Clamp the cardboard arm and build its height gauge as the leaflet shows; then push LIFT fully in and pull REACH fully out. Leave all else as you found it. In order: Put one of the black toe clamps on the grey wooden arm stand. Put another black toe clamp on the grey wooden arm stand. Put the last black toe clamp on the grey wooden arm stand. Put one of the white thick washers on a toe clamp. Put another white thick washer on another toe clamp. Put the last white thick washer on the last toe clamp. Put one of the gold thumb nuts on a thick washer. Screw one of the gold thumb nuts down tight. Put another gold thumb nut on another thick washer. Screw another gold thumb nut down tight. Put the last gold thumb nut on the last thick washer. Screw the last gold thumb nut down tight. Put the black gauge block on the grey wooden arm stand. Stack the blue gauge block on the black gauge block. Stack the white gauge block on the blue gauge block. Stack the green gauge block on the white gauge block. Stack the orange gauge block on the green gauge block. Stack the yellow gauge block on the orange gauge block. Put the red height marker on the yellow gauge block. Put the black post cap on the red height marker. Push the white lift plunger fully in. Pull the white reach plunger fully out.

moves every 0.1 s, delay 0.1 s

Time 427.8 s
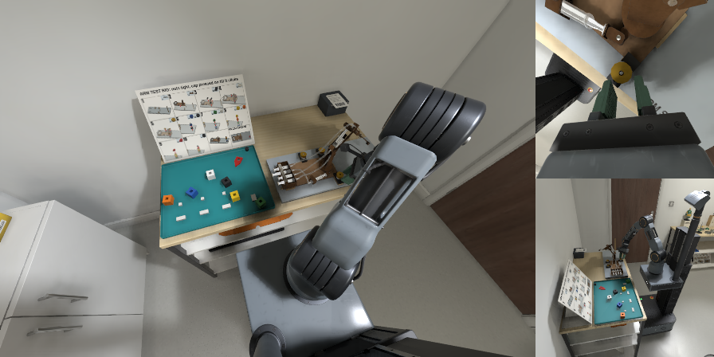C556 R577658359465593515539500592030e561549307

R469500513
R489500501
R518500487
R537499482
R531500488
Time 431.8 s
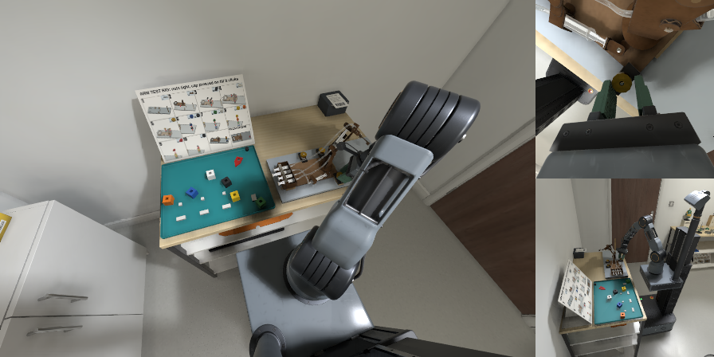C556 R572658361465593514539501592030e559549308

R489500501
R518500488
R536499482
R531500488
R510500500
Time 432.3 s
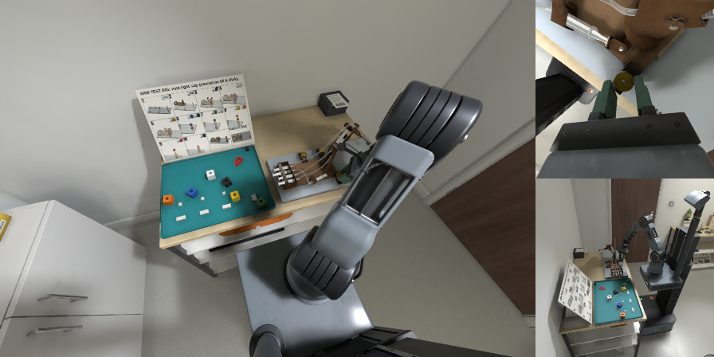C556 R577658358465593515539500592030e560549307

R481500514
R463500518
R470500513
R489500502
R517500488
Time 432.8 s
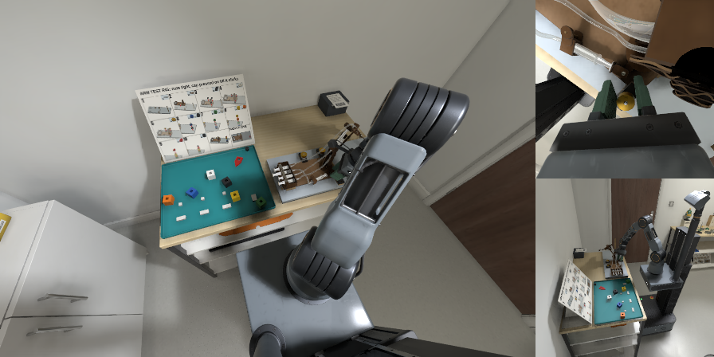C556 R567658363466593514539500592030e556548308

R536500482
R531500488
R510500500
R482500513
R463500518
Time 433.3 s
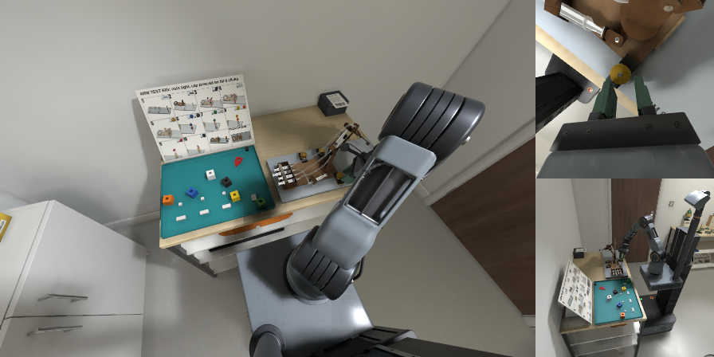C556 R577658360465593514539500592031e561549307

R467502514
R487501502
R518500488
R536499482
R526500488
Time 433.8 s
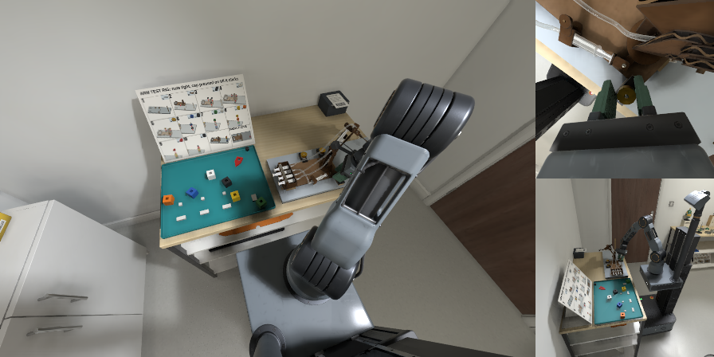C556 R572658360465593515539500592030e557548308

R506500499
hold
R498500502
R500500500
hold
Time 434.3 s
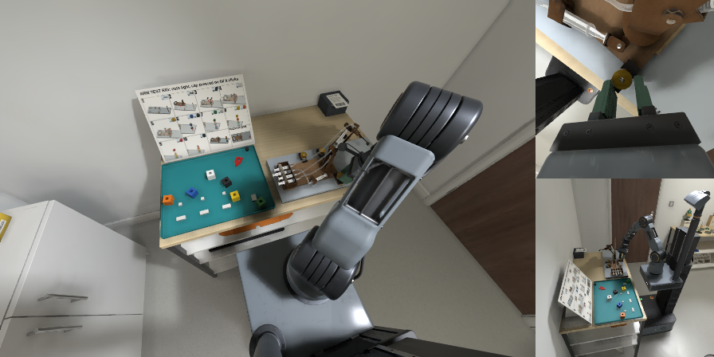C556 R575658359465593515539500592030e560549307

hold
hold
R498499502500492500500
R495499504500484500500
R494500504500481500500
R493501502500481500500
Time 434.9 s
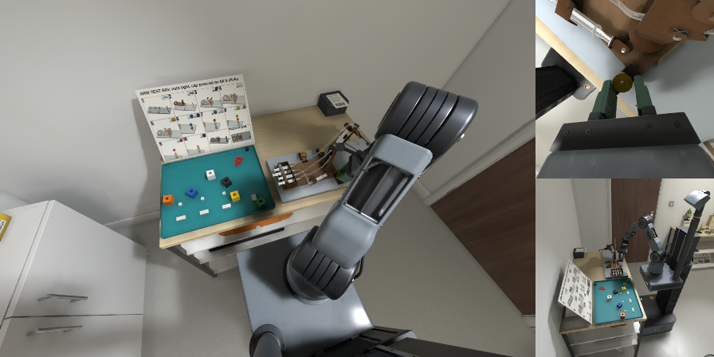C556 R574658360464593509525500597030e560549308

R493500501500481500500
R495500501500482500500
R497500500500489500500
hold
hold
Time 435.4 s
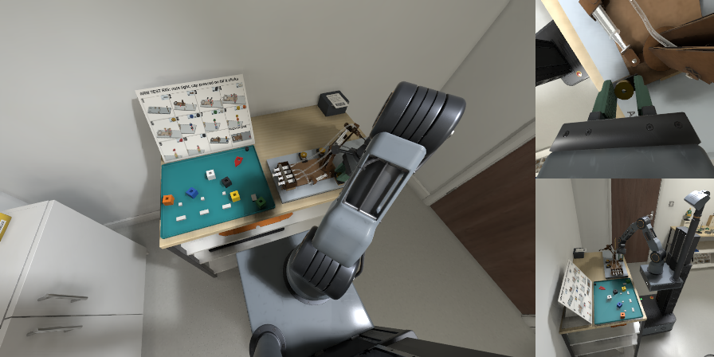C556 R571658361463593499498500600030e559551312

R500500500500500500491
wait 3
R500500501
hold
R500500501500500500491
hold
hold
R500500501500507500500
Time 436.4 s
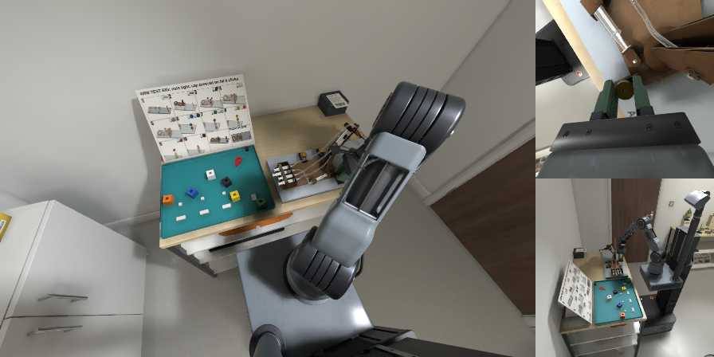C556 R571658361462593499498500600026e559551312

R500500501500514500500
R500500502500517500500
R500500502500517500500
R500500502500517500500
R499500502500517499500
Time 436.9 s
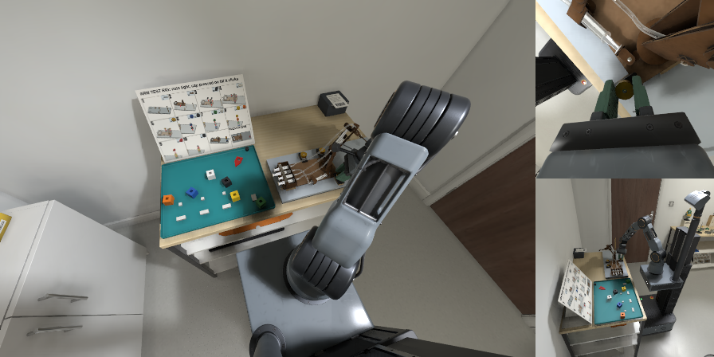C556 R571658361463593506519501598025e559550310

R500500500500497500500
hold
hold
hold
hold
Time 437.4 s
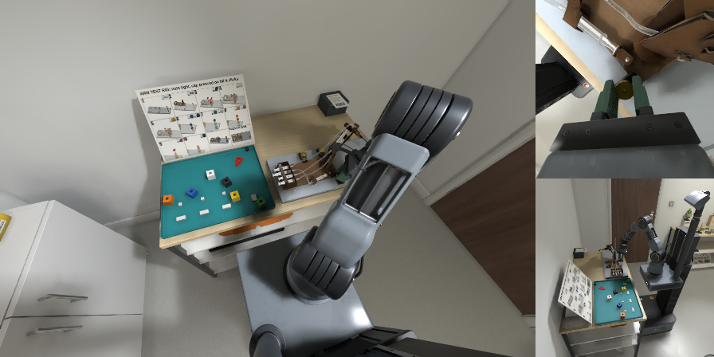C556 R571658361463593508523501597025e559549309

R500500501500505500500
R500500501500512500500
R500500501500517500500
R500500501500518500514
R500500501500512500511
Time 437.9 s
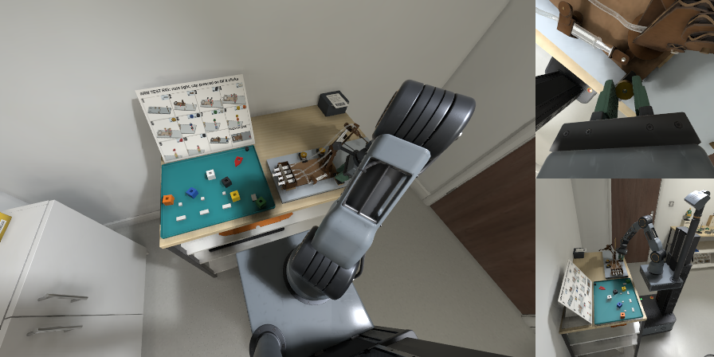C556 R571658361465593514540501592025e558548308

R501500501500506500500
hold
hold
hold
hold
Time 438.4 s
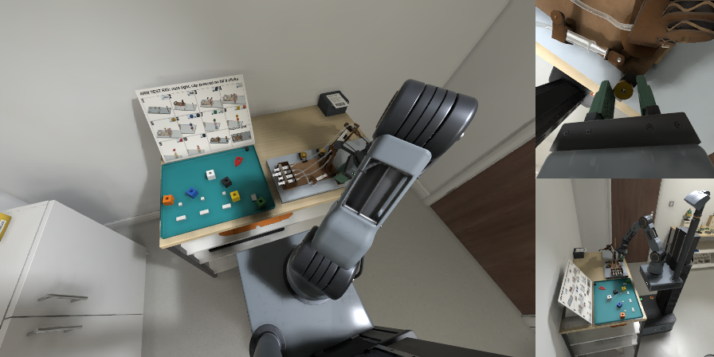C556 R572658361466593516544501590036e558548307

hold
R502489497
R503478494500499500500
R494471489500495500500
R479472486500490501500
R461478485501483503500
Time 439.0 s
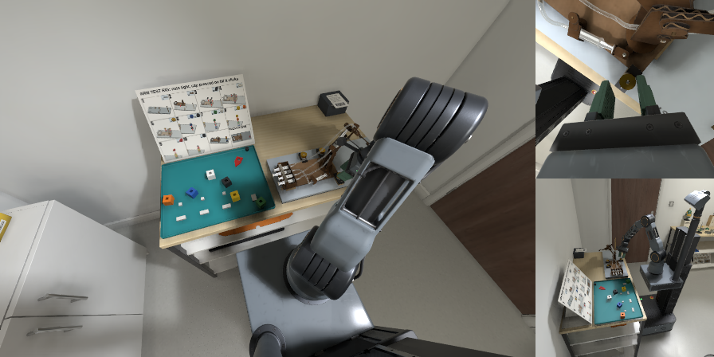C556 R570649358465593515540501591036e553542300

R447484485501477504500
R439491487501476504500
R437496490501477503500
R436501493500478504500
R435503497500479504500
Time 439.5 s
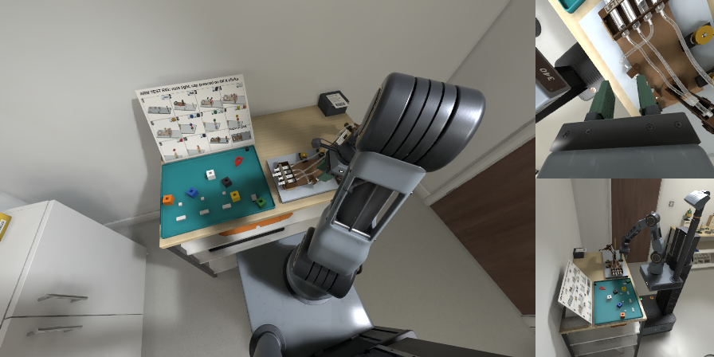C556 R545643351458591503507500600036e543538295

R436506500500480504500
R436507502499480503500
R437508505499480503500
R438509507499481504500
R437511508499481504500
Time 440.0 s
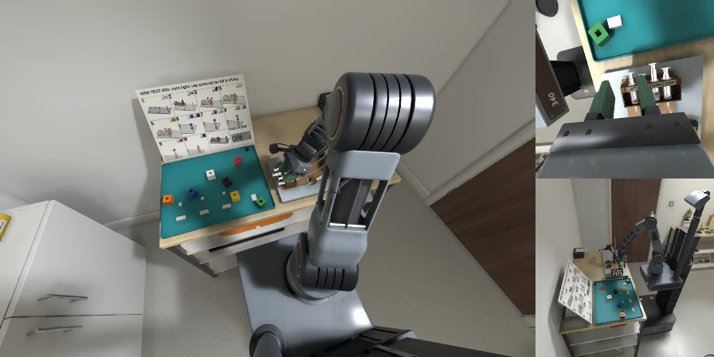C556 R508646350456588483466501594036e531541303

R437512509499481503500
R437512509499483503500
R438511509499485503500
R441511508499489502500
R447510507500493502500
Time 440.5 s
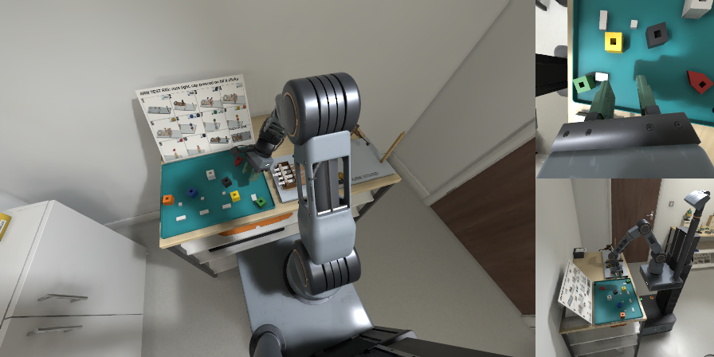C556 R476652354459586468439501579036e516550315

R459507504
R471505502500499501500
R485503501
hold
hold
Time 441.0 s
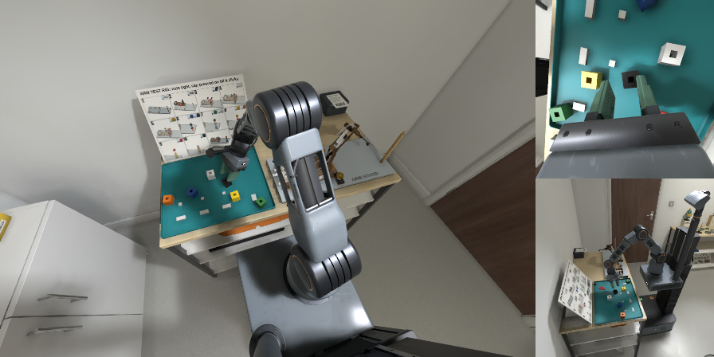C556 R460655355460585466435500576036e509554318

hold
R500506504500501500500
R501512507
R501519507500501500500
R500522504
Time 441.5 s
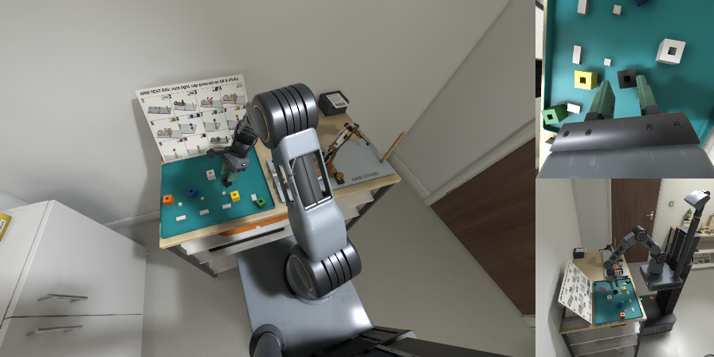C556 R460660357459585466436500577036e508557321

R500520501
R500514500
R500507500
hold
hold
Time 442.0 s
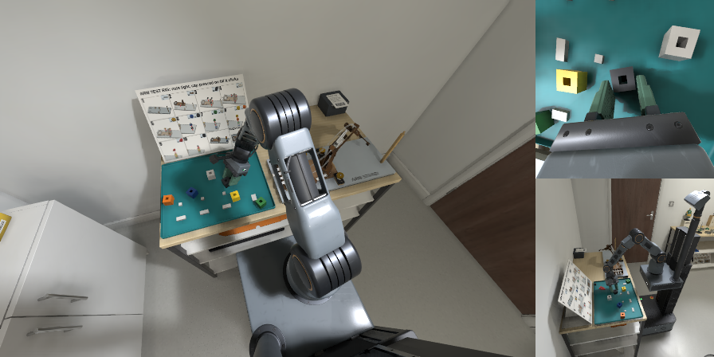C556 R460666357459585466436500577036e507561324

R501500500500500500464
hold
hold
hold
hold
hold
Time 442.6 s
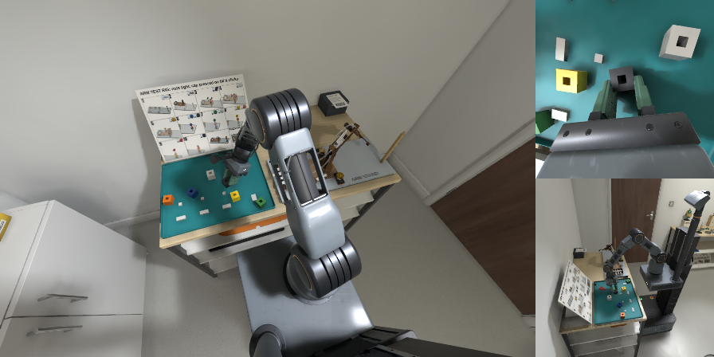C556 R460666357459585466436500577029e507561324

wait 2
R500490500
R501480500
R509477500501501500500
R520479501500503500500
R533475501500508500500
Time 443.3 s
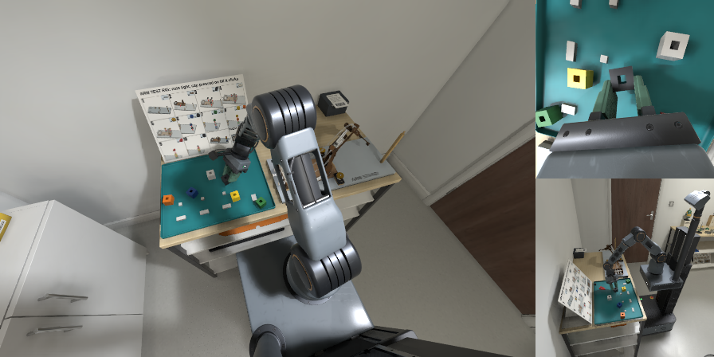C556 R463659357459585467437500578029e511555320

R543470501500513500500
R549467501500518500500
R551467502499522500500
R552467503499524500500
R554468503500525500500
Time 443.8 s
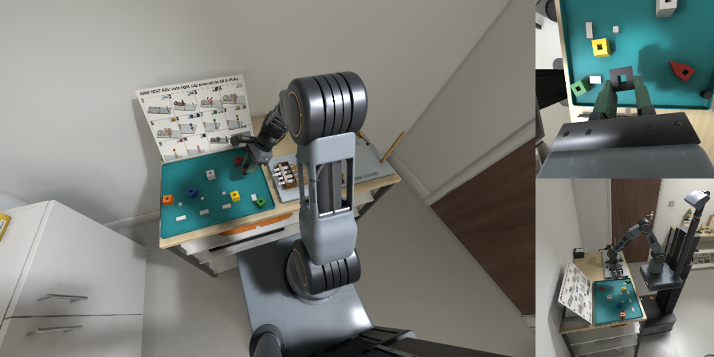C556 R484644359451585479460500592029e524545309

R554470502500524499500
R555471502500523499500
R556472503499523500500
R557473503499524500500
R559475504500524500500
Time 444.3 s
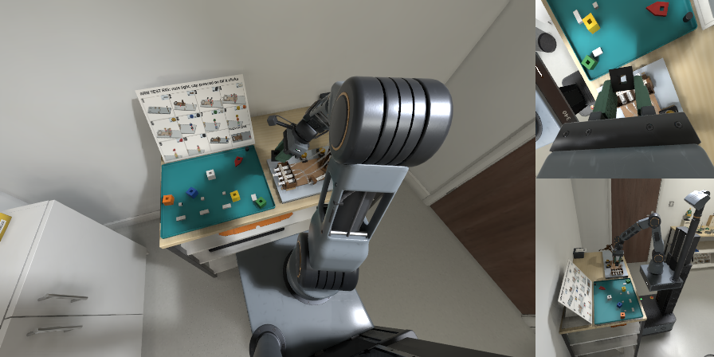C556 R516627361447585504507500600029e535536288

R559477504500524499500
R561478504500525499500
R561480504500526500500
R562483505500526500500
R564486506500527499500
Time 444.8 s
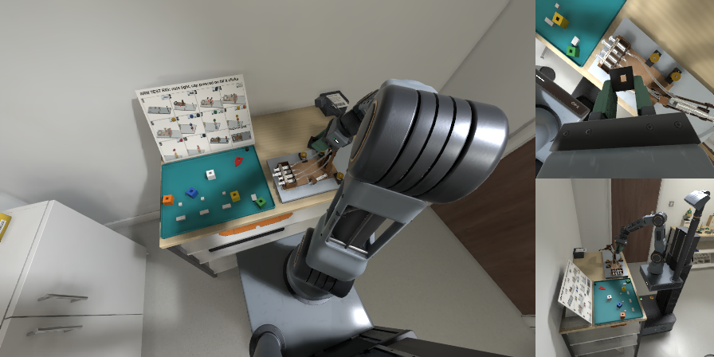C556 R547615363454584527550500586029e538535282

R563489506500528499500
R564491506500530500500
R564494506500530500500
R564497507500529499500
R562499508500524499500
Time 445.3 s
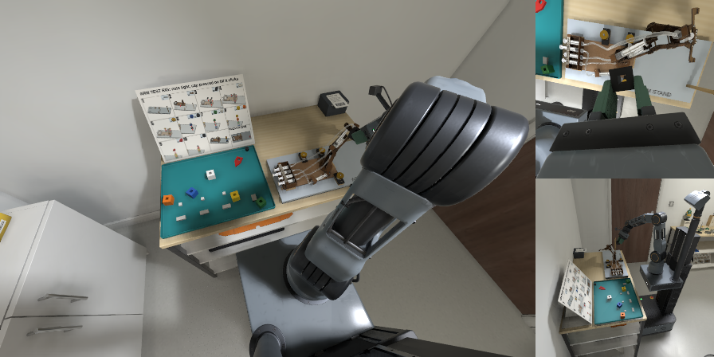C556 R577610367470584544583500555029e543536283

R556501509500516500500
R545501508500510500500
R530501505
R514500503
hold
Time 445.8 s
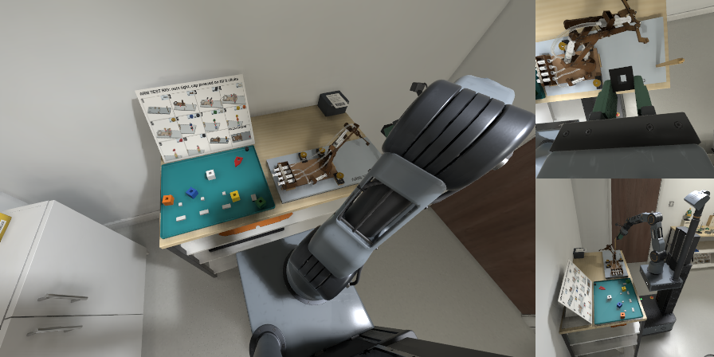C556 R602610371483585550595501531029e553539290

hold
R500500500
R503500501
R513500507
R525500515
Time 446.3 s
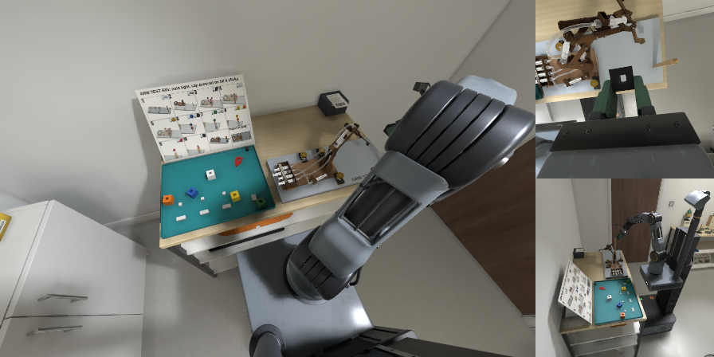C556 R605610372483585551595500531029e556541292

R539504521500501500500
R545509522
R539513517
R526514510
R512508504
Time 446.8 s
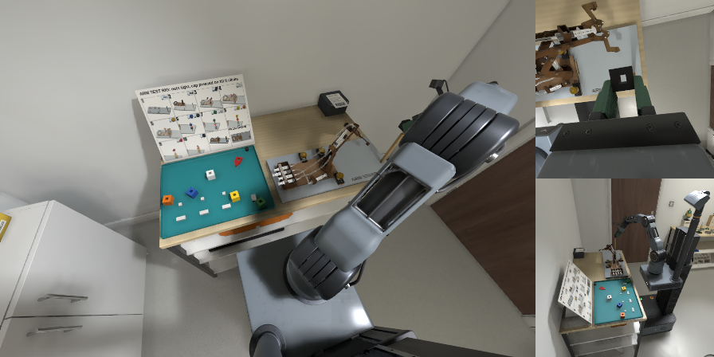C556 R622614381483585550595501531029e568550301

R504503502
hold
hold
hold
R500502500
R500505500
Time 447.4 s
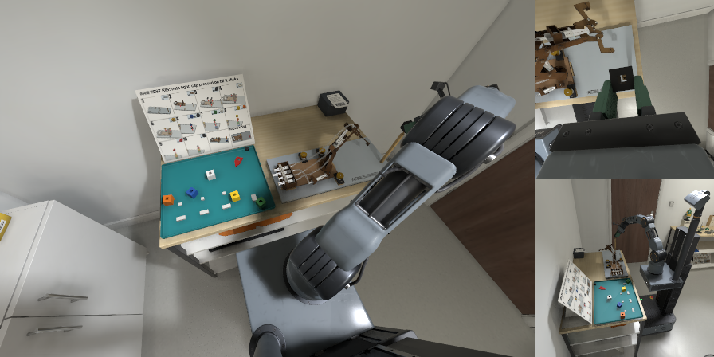C556 R625615382484585551595500530029e571552303

R500506500
R500506500
R500506500
R500506500
R499505500
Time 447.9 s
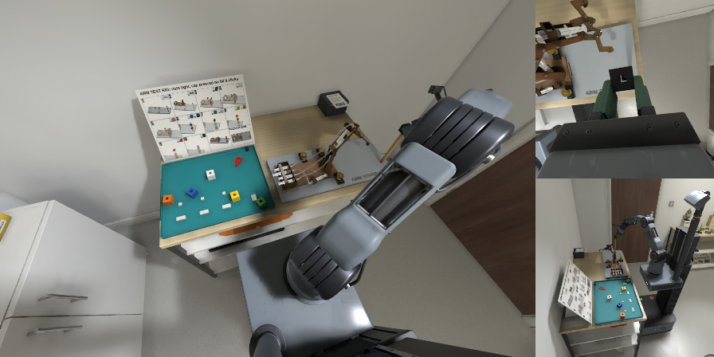C556 R625619382484585551595500530029e572553304

R499505499
R500506500
R501506500
R500506500
R500506500499500500500
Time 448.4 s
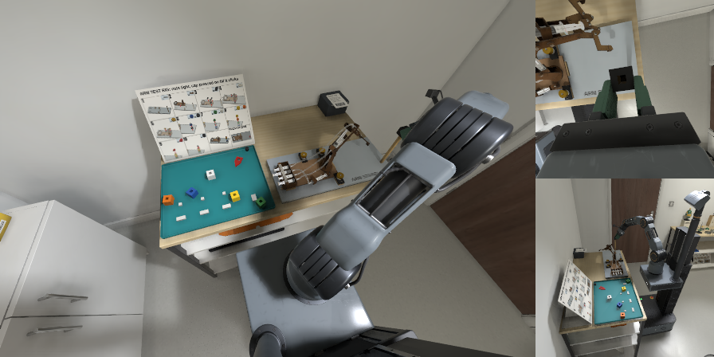C556 R625622382484585551595500530029e572553304

R500506500
R500504500
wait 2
R500500500
hold
R500506500
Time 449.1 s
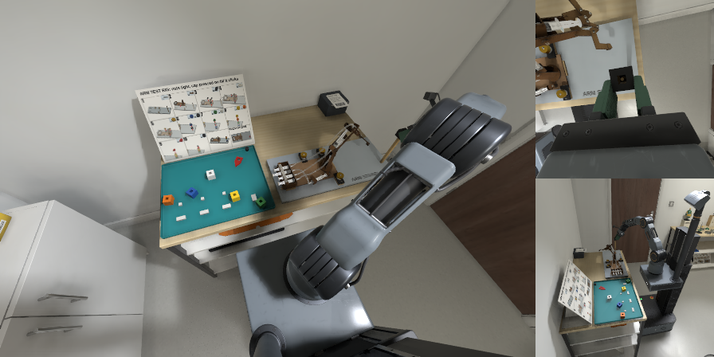C556 R625624382484585550595500530029e573554305

R500516500
R500526500
R500532500
R499535500
R499536500
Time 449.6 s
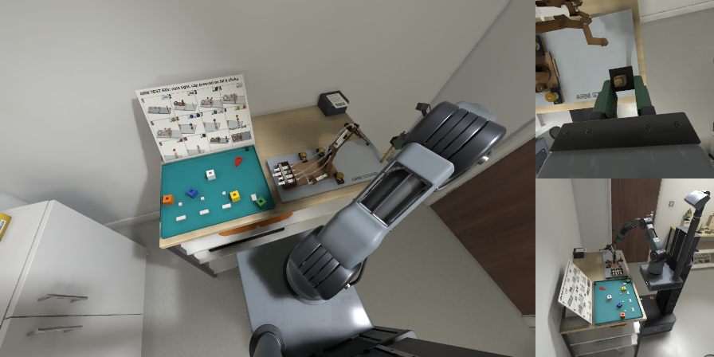C556 R625635382483585550595501530029e575557306

R499536500
R499536499
R499536499
R499535500
R499530500
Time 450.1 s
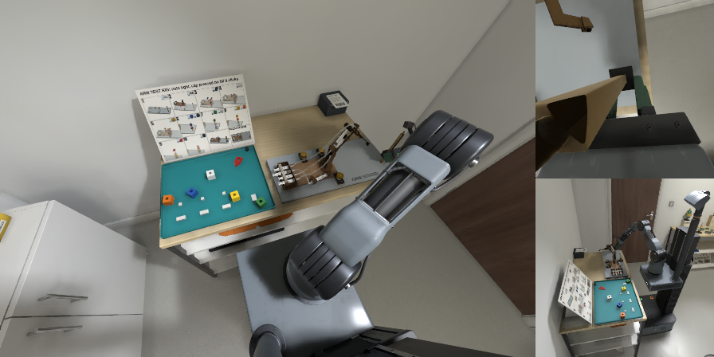C556 R625654382484585550595500530029e580564310

R499523500
R499514499
hold
R499502499500499500500
hold
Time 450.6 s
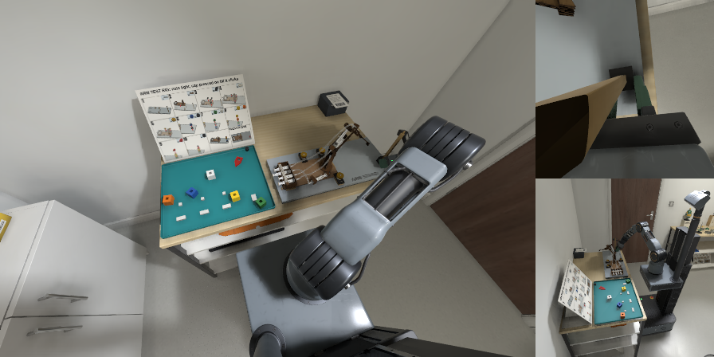C556 R625662382484585551595500530029e582568313

hold
hold
R500500500500500500500
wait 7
R500500500500500500515
R500500500500500500511
hold
hold
hold
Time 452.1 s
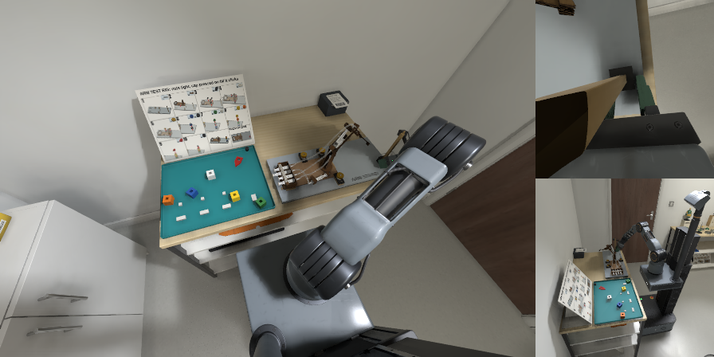C556 R625662382484585551595500530039e582568313

hold
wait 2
R503497489
R505494478499500500500
R503491476
R497488481
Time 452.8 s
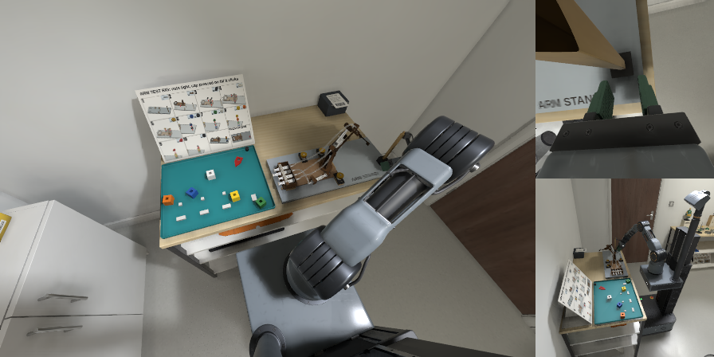C556 R626660375484585550595500530040e582565309

R485480488
R472471491500501500500
R459465493500506500500
R451464494500510500500
R446465494500514500500
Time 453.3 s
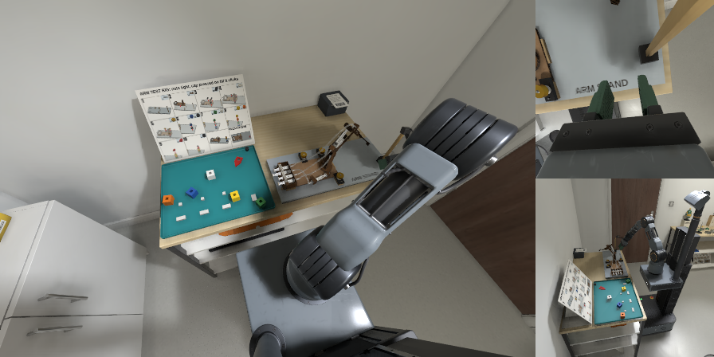C556 R613647370487585551597500524040e572553303

R445469494500515500500
R443472494500515501500
R441475494500514501500
R440478495500514500500
R441482495500513500500
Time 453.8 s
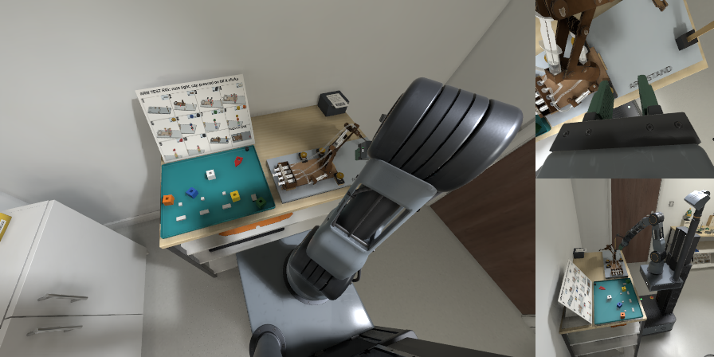C556 R580631365503585553600500495040e542536284

R447487495500511500500
R454490496500509501500
R457492497500509501500
R458494497500508500500
R458496497500508500500
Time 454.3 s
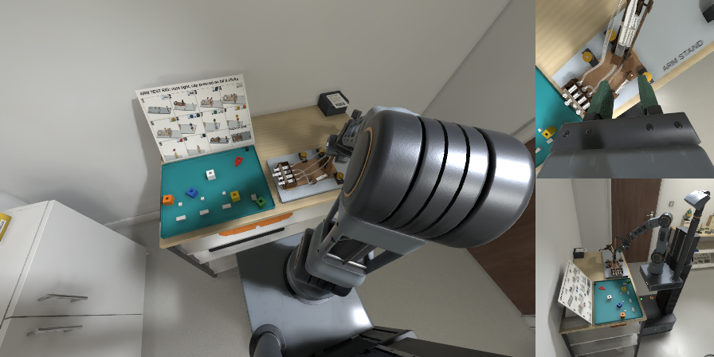C556 R555626362512585552597499478040e532534270

R457498497500508501500
R456499497500509501500
R452500496500509501500
R448502495500509501500
R443505495500510501500
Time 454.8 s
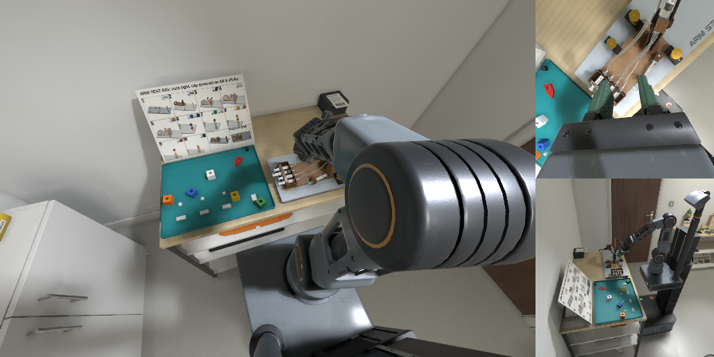C556 R531625359520585549593500463040e533534267

R439508495500510500500
R435511494500508500500
R435513493500506501500
R436515493
R436517493
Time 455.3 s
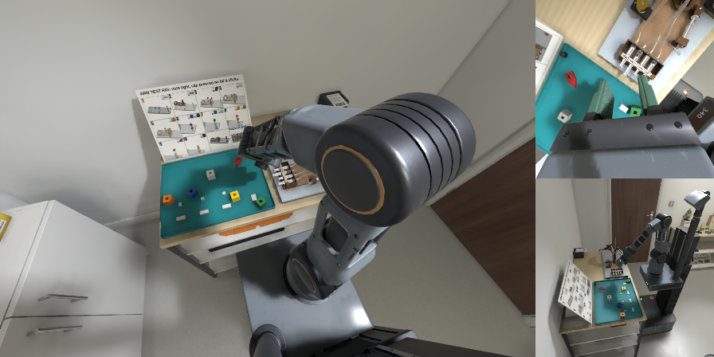C556 R501630355526584547587500451040e529534277

R437518492
R437520491
R437522491
R438523491
R439524491
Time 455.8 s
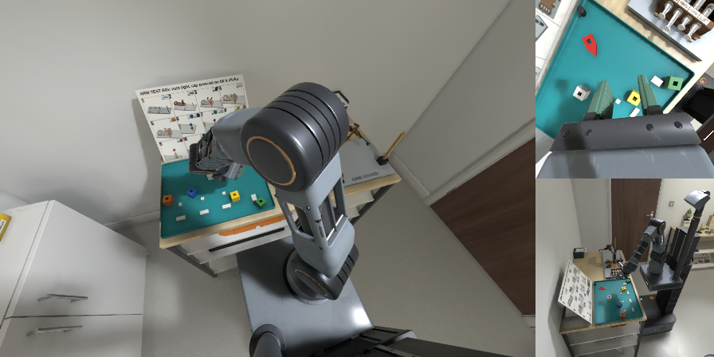C556 R466640349526584547587500451040e505542291

R439524490
R439525488
R441523487
R444520486
R451517486
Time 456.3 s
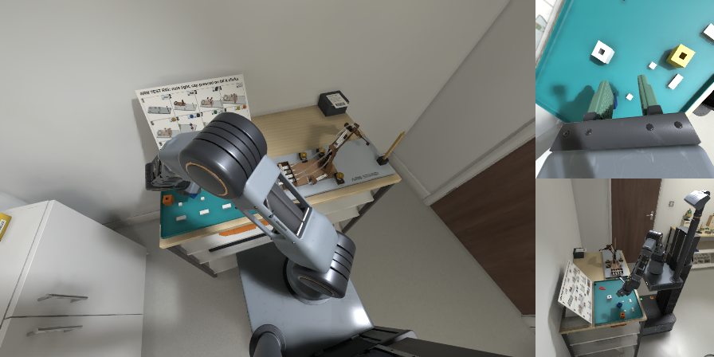C556 R438651343526584547587500451040e486553294

R464512489
R478506493
R490503497
R497501499
hold
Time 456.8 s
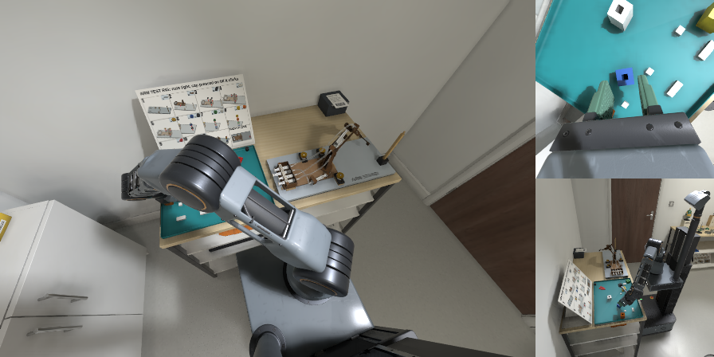C556 R424655339526585547587500451040e476563293

R500500500
R501503500
R500510501499501500500
R500518501
R500521500500501500500
R501521500500501500500
